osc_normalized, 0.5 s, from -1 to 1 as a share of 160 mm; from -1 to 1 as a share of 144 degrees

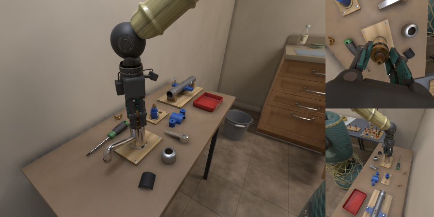R 666 -1 909, 1 -1 -100, -82 57 -1, 45. Camera 351 297 1199, 49 -70 -52, -82 -58 0

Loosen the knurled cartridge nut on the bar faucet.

[0.000, 0.000, 0.000, -0.001, 0.003, 0.390, 0.37]
